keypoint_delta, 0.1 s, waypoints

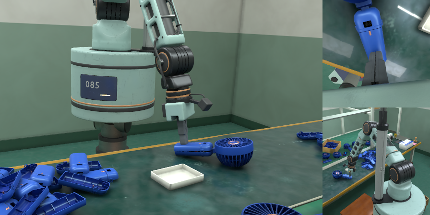R 78 308 868, 18 98 -8, -40 0 -92, 0. Camera 1077, 1 22 97, 100 -5 0

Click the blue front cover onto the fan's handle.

R498522505497500511494501503
